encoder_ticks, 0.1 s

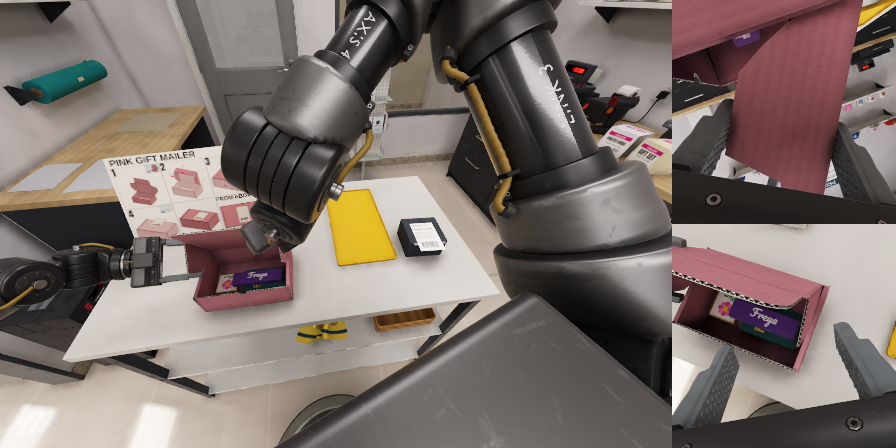R joints 133 3 -111 137 -65 -15 27, 451 -49 268, 58 13 -80, 26 -97 3, 75. L joints 77 43 -97 82 -21 49 -159, 573 137 148, -9 -95 -31, 81 -25 54, 71. Torso joints 755. Base. Head -26 46. Camera 122 -35 612, 63 -30 -72, -43 -90 0
3557,2077,784,3604,1308,1878,2353,75,2929,2538,942,2980,1811,2603,242,71,755,0,0,2048,1756,2568

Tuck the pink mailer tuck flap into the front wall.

3529,2200,834,3540,1386,1937,1982,75,2931,2537,940,2978,1808,2605,242,67,754,0,0,2048,1756,2568
